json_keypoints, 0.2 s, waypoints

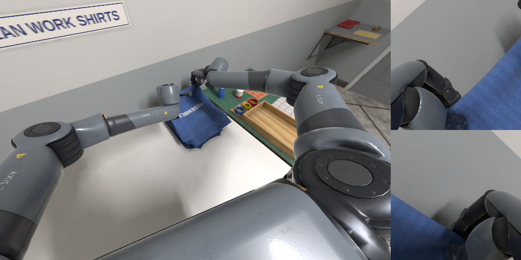R 764 -264 162, 23 7 -97, 92 30 24, 3, tips 16 40 121, 25 58 125, 6 60 124, -13 55 122. L 702 -77 155, 30 3 -95, -95 -8 -30, 3, tips 18 -40 122, 25 -60 125, 6 -59 125, -13 -52 121. Base. Head -20 53. Camera 120 -26 624, 57 -21 -80, -34 -94 0
{"right": {"points": [736.2, -272.6, 278.7, 753.6, -267.8, 159.6, 774.4, -261.1, 165.0], "thumb": [16.2, 40.2, 121.5], "index": [24.5, 58.4, 124.5], "middle": [5.6, 60.1, 124.0], "ring": [-13.3, 54.8, 121.7]}, "left": {"points": [665.5, -81.1, 269.8, 690.8, -78.2, 152.0, 712.7, -76.3, 159.0], "thumb": [17.9, -40.0, 121.8], "index": [24.7, -60.0, 124.9], "middle": [5.6, -59.2, 125.1], "ring": [-13.1, -52.5, 120.9]}, "base": [0.0, 0.0, 0.000], "head": [-0.352, 0.921]}

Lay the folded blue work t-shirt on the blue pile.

{"right": {"points": [744.8, -270.2, 267.1, 764.7, -264.6, 148.5, 783.2, -258.8, 153.6], "thumb": [21.4, 68.7, 106.6], "index": [22.5, 38.6, 115.6], "middle": [5.6, 49.9, 119.7], "ring": [-13.3, 53.5, 121.3]}, "left": {"points": [675.6, -77.7, 259.0, 700.9, -75.2, 141.3, 719.9, -73.3, 147.1], "thumb": [21.1, -69.2, 106.7], "index": [22.6, -38.4, 115.5], "middle": [5.6, -47.0, 119.4], "ring": [-13.2, -51.8, 120.7]}, "head": [-0.350, 0.922]}
